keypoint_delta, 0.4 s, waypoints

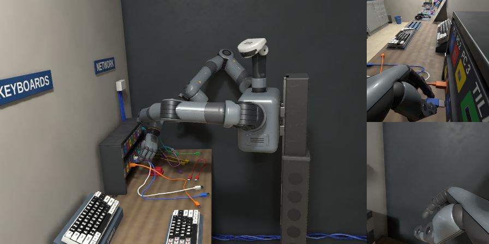R -56 394 1774, -60 73 33, 8 -35 93, 9, tips 26 28 124, 25 65 125, 6 44 75, -13 40 67. L -242 562 1503, -55 83 -5, -33 -17 93, 0, tips 17 -34 125, 24 -58 124, 6 -43 75, -13 -40 67. Base. Camera 674, -1 25 97, 100 5 0

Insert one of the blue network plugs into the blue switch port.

R500500500500499504500502496t500500500i500500500m500500500r500500500 L489497503508506492506504500t506474490i499519491r500500500 B500500500
